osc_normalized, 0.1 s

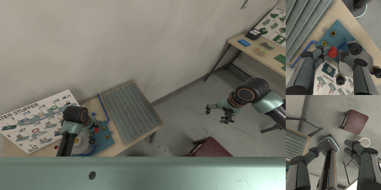R 351 -376 1092, 0 0 -100, -50 -87 0, 56, tips 0 -37 145, 12 36 146, -12 36 146. L 313 278 967, -1 0 -100, -94 34 0, 12, tips 0 15 145, 12 -14 147, -12 -13 146. Base. Head 0 57. Camera 121 -1 1654, 54 0 -84, 0 -100 0

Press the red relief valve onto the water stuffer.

[0.000, 0.000, 0.000, 0.000, 0.000, 0.000, 0.11, 0.000, 0.000, 0.000, 0.000, 0.000, 0.000, 0.000, 0.000, 0.000, 0.074, 0.032, -0.080, 0.000, 0.000, 0.000, 1.00, 0.000, -0.009, -0.009, 0.000, 0.010, -0.006, 0.000, 0.010, -0.006, 0.000, 0.000, 0.000, 0.000, 0.000]
